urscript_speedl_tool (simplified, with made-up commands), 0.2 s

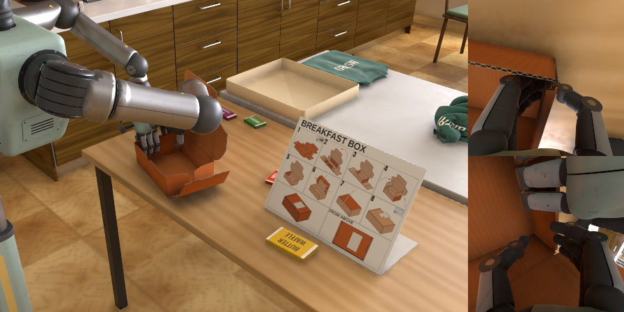R -215 917 1700, -26 78 56, -43 -62 66, 36, tips 0 -35 145, 23 15 142, 0 19 145, -23 28 146. L -304 976 1681, 4 100 -6, -61 7 79, 3, tips 0 13 141, 23 -5 147, 0 -8 146, -23 -11 144. Base. Camera 1011, 0 51 86, 100 0 0

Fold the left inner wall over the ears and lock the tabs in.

right: speedl(in_tool([0.040, -0.062, -0.194, 0.03, 0.01, 0.01]), a=5)
right: rq_move(158)
right: set_thumb([0.000, 0.000, 0.000])
right: set_index([0.000, 0.061, 0.020])
right: set_middle([0.000, 0.055, 0.008])
right: set_ring([0.000, 0.010, 0.003])
left: speedl(in_tool([0.002, -0.002, -0.002, 0.00, 0.00, 0.00]), a=5)
left: rq_move(255)
left: set_thumb([0.000, 0.000, 0.000])
left: set_index([0.000, 0.000, 0.000])
left: set_middle([0.000, 0.000, 0.000])
left: set_ring([0.000, 0.000, 0.000])
set_base([0.000, 0.000, 0.00])
